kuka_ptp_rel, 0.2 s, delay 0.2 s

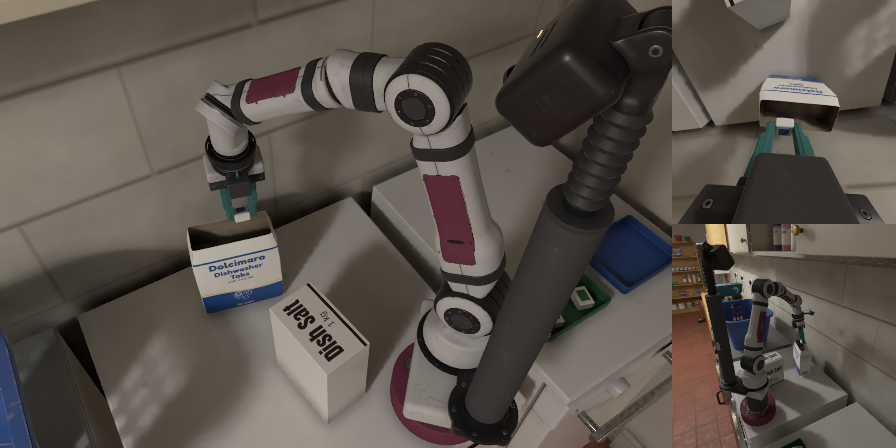R joints 14 14 107 -27 61 -146, 371 -127 221, 10 -17 -98, 86 51 0, 25. Camera 75 443 900, 15 -64 -75, -97 -24 0

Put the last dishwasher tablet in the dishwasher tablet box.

PTP_REL {A1 0.19, A2 1.66, A3 2.21, A4 1.32, A5 -5.29, A6 1.73}
GRIP(15.3)
